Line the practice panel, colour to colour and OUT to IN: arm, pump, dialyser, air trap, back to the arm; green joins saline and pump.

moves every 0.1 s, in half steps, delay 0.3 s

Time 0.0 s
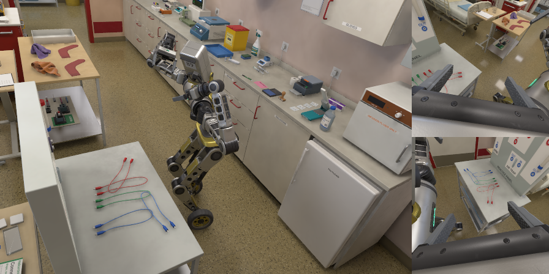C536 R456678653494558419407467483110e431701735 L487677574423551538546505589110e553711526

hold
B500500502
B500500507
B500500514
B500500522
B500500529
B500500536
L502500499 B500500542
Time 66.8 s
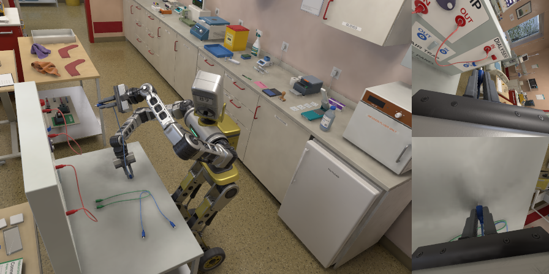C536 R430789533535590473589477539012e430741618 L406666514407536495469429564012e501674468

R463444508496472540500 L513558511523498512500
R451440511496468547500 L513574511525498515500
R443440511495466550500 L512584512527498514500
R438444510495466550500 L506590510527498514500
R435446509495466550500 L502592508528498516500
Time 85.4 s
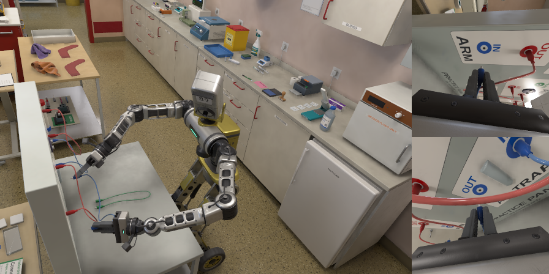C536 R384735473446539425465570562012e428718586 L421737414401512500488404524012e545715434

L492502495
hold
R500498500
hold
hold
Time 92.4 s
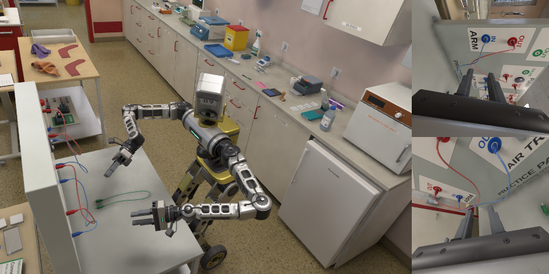C536 R418732476456537418457571556030e420720589 L456736426402514487484403520030e581720441

R496516535501502497500 L483510522497500499500
R493530565502512480500 L468518543488502491500
R488542589505524462500e495508561 L456528562475504485500
R489548602509530453500 L448534572467506480500
R491548604509532450500 L446540573463508478500
R491550604508532448500 L446540573460508477500
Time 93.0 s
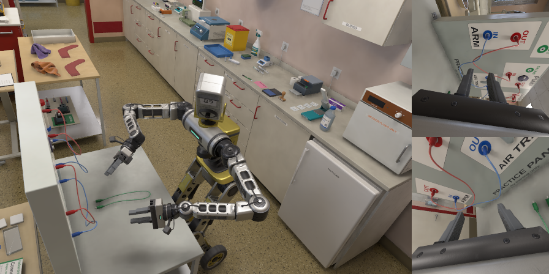C536 R417735484455540420463573558070e419722595 L452738431402516487481405523030e577722439

R491550601508532448500e509504576 L446540573459506475500
R493548600510534447500e512498577 L445540571459506475500
R495546599510534447500 L445542568461508474500
R495546596508532448500 L447544567461508474500
R496544594508532448500 L445544568459506475500
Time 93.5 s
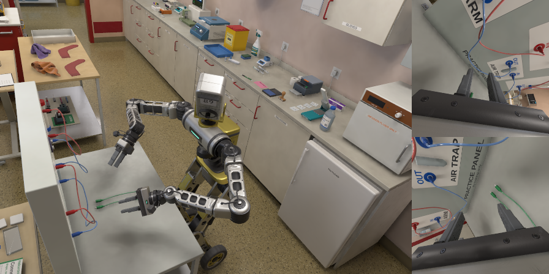C536 R415748512459566437517573566070e420724615 L437748451406531484466425556030e556723436

R498540590508532448500 L444546566459506475500
R498538585508532448500 L445546564459508475500e391486545
R499538583508532448500 L447550560460508477500
R499532575509532450500 L448552557462506476500
R501526560508528455500 L455552546469506479500
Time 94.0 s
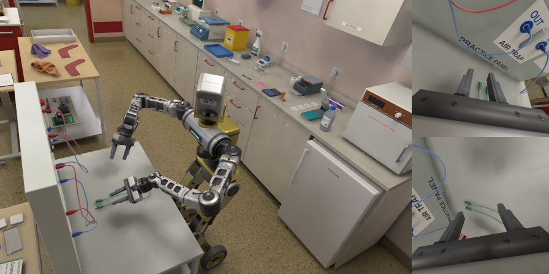C536 R414759536478585452564550559070e427724635 L423759468413544477457457580030e527721442

R503520543506522464500 L463546532477504486500
R502510527504514476500 L476536515487502494500
R501504513503508486500 L487524506496502498500
R500502504502504492500 L496512500
R500502500501502497500
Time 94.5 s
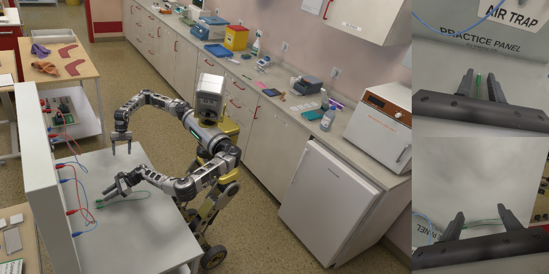C536 R414768556508592461593507536070e433724646 L409774483422551465458498591030e503722458

hold
hold
L493518497500496500500
L485538495500494500500
R500500500 L482548494500496500500
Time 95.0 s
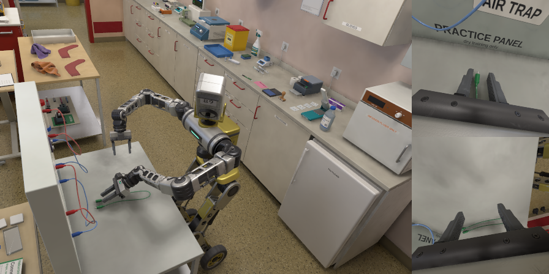C536 R414769558513591461595500532070e433724646 L407778483422552465459500591030e501723459

L485546490500498500500
L489538493
L491528496
L493516497
L496510498
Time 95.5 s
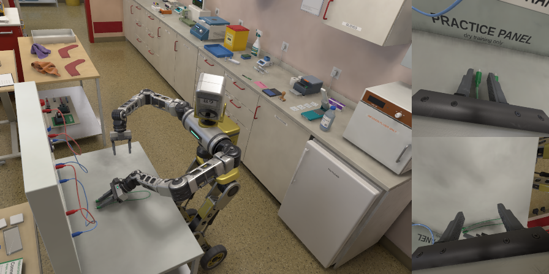C536 R414769558513591461595500532070e433724646 L404787482423552462456500590030e499729463

hold
hold
L500500500500498500470
hold
L500500500500500500500
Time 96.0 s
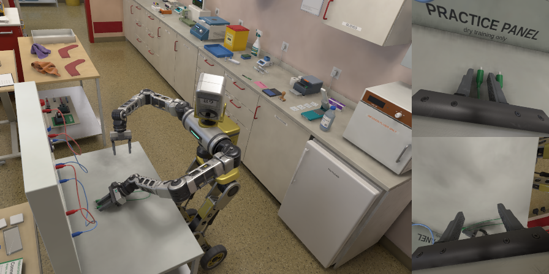C536 R414769558513591461595500532070e433724646 L402791481423552462456500590030e498732465

hold
hold
hold
R497500495 L500482500
R493498488 L500460500
R489498478497500499500 L499430503504500502500
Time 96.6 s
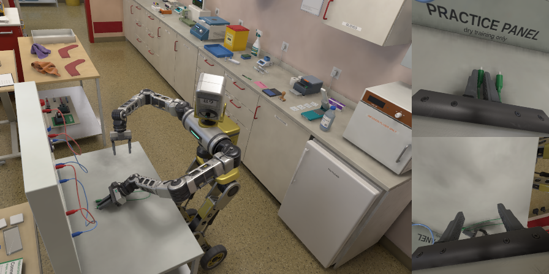C536 R414769558513591461595500532070e433724646 L402791481423552462455500589012e498732465

R486498469 L499404503510498505500e508444479
R481498465497500499500 L499388503520498509500e517438471
R480498463496500498500e481500469 L498382504526496512500
R481498460495500499500e483496468 L499380505530496515500
R481496460 L500378507533496515500
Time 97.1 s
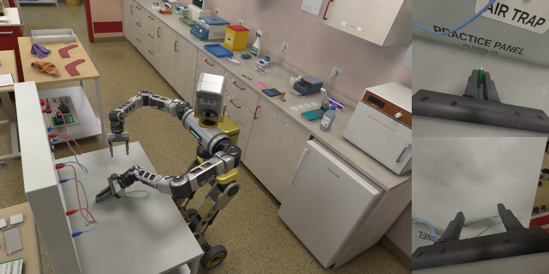C536 R411769553513591460595500532070e431725642 L402773482422551464455494589012e499724462

R483502461497500499500 L500384507535496516500
R482500459497500499500 L497380507535496516500
R483500461497500499500 L497378507533496515500
R483500461497500499500 L499380505530496515500
R483502461497500499500 L499380505527496514500
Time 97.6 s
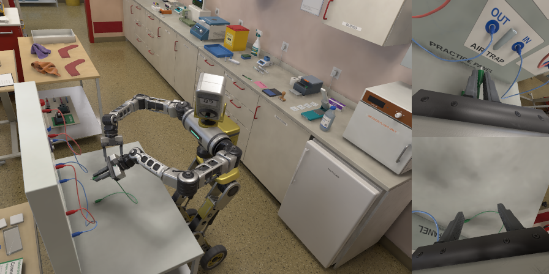C536 R406769542515589457595500532070e426726633 L402741483416549476454461580012e506710455

R485502460497500499500 L499380503526496512500
R486502462497500499500 L499380503521498511500
R488504461497500499500 L499382503517498508500
R488506461496500500500 L499382503510498505500
R490506460 L499386503507500503500
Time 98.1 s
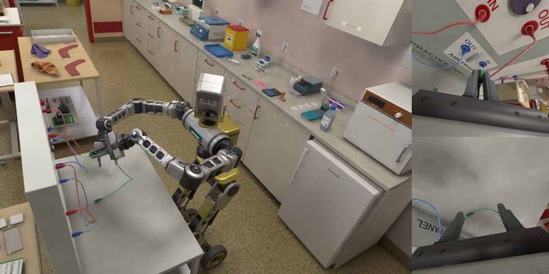C536 R402769531516588455595500533070e422728622 L402707485411543486458436564012e509701454

R491508459 L499398503
R494510459497502499500 L500412500
R498512466 L500430500e498460527
R501512474500500500500 L500446500
R503510482 L500462500
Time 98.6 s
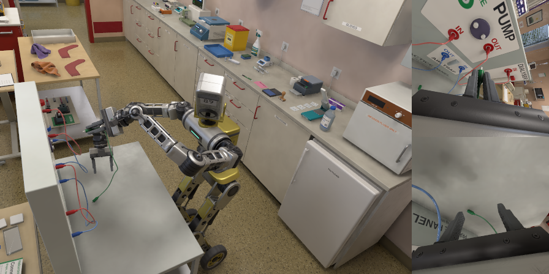C536 R399771520516587453594500533070e420729611 L401677485410541489460429559012e508688460

R501506490 L500478500
hold
L500498500
R502500499
hold
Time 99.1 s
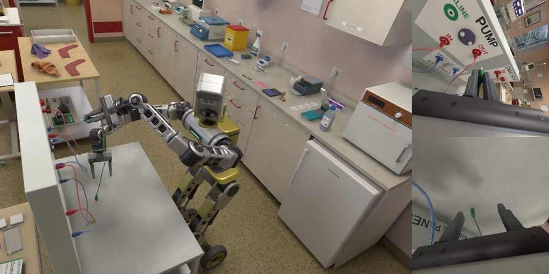C536 R399773514516587453595500532070e420731606 L402665485410541489460429559012e507681466

R500500500
hold
hold
hold
hold
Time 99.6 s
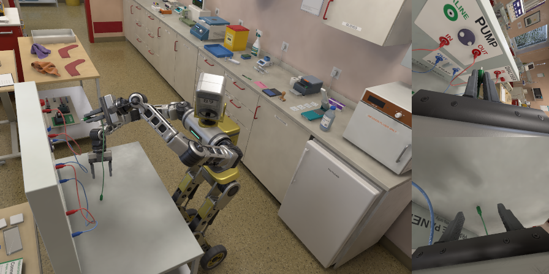C536 R399773514516587453595500532070e420731606 L402665485410541489460429559012e507681466

hold
hold
hold
hold
hold
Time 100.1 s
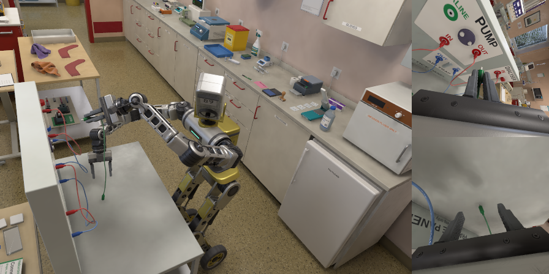C536 R399773514516587453595500532070e420731606 L401665485410541489460429559012e507681466

hold
R507522473496500498500
R513544445492500498500
R517552439492500498500
R515544444492500498486
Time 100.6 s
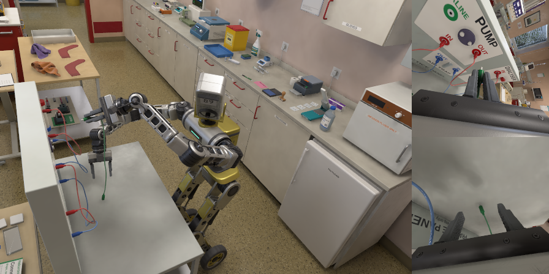C536 R399773514516586452595500532070e420731606 L402665485410541489460429559012e507681466

R514536454493500497500
R511530461495500499483
R509522469
R508514474498500501492
R504508484
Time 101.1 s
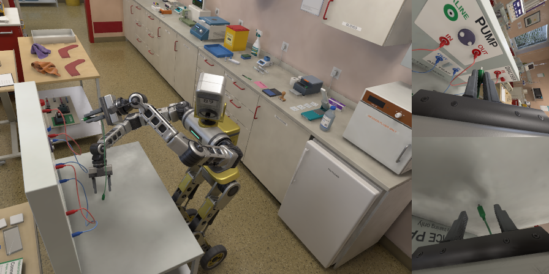C536 R403785499519582447595500533044e422737595 L401665485410541489460429559012e507681466

R503506489500500500464
hold
hold
hold
hold
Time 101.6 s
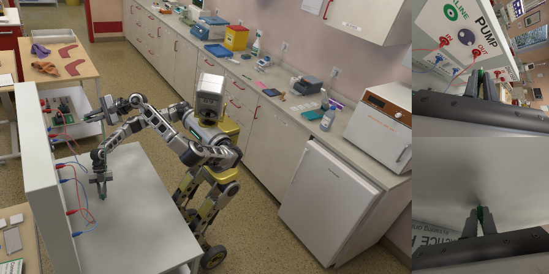C536 R404789493519582446595500533012e424739589 L402665485410541489460429559012e507681466

hold
hold
hold
hold
hold
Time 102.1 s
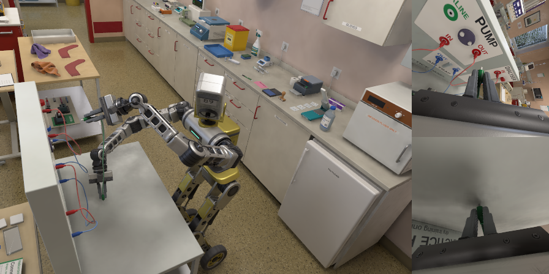C536 R404789493518582445595500533012e424739589 L402665485410541489460429559012e507681466

hold
hold
hold
hold
hold
